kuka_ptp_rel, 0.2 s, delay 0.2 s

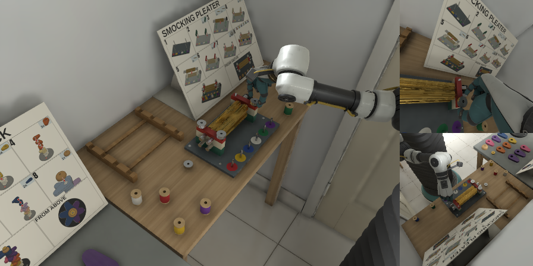R joints 8 21 93 -12 -82 60, 448 -445 102, 0 -1 -100, 50 -87 1, 22, tips 15 21 124, 15 73 125, 6 43 75, -10 40 66, -21 39 59. Torso joints 408. Base. Camera 536 402 789, 6 -70 -71, -99 -12 3

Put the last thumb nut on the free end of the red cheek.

PTP_REL {A1 2.86, A2 -3.76, A3 -0.18, A4 -0.30, A5 1.64, A6 -8.67}
GRIP(22.6)
